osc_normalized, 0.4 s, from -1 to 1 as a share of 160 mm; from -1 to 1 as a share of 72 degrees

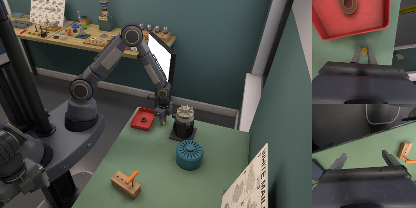R 318 -289 1081, 0 0 -100, 0 100 0, 110. L 365 436 833, 0 0 -100, 4 100 0, 21. Camera 841 -414 1751, -41 66 -63, 85 52 0

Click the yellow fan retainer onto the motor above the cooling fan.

[0.000, 0.000, 0.000, 0.000, 0.000, 0.000, -1.00, 0.003, 0.002, 0.064, 0.000, 0.000, 0.000, 1.00]
